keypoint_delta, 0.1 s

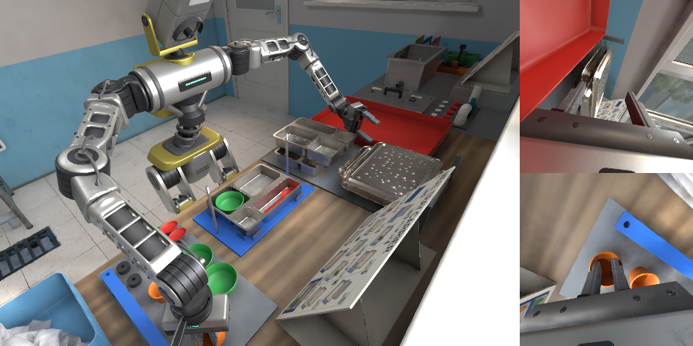R -146 595 243, 0 100 0, -100 0 -4, 19. L 385 544 928, 46 16 -87, 8 -99 -14, 72. Base. Camera 1448, -4 61 79, 100 7 0

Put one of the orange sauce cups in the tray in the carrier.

R503472514505500499496500499 L500500500 B500500500
